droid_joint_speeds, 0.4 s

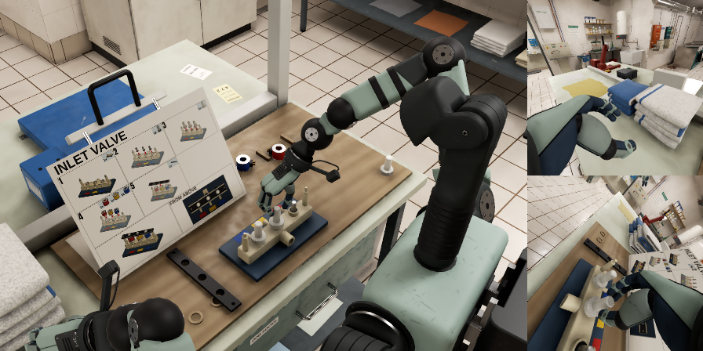R joints 148 34 31 123 14 -14 -63, 436 -101 119, 1 0 -100, 48 88 0, 24, tips 12 21 105, 20 57 105, 5 58 105, -9 34 55. L joints 167 81 52 115 84 17 14, 480 439 269, 63 -31 -71, -45 -89 0, 44, tips 13 -11 104, 19 -67 105, 5 -68 105, -8 -33 56. Torso joints 703. Camera -71 648 1060, 43 -59 -68, -81 -59 0

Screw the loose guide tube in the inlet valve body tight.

[-0.35, -0.35, -0.09, -0.81, -0.46, -1.52, -1.53, 0.69, 0.000, 0.000, 0.000, 0.000, 0.000, 0.000, 0.000, 0.000, 0.000, 0.000, 0.000, 0.000, 0.00, 0.00, 0.00, 0.00, 0.01, 0.00, 0.00, 0.45, 0.000, 0.000, 0.000, 0.000, 0.000, 0.000, 0.000, 0.000, 0.000, 0.000, 0.000, 0.000, 0.000]
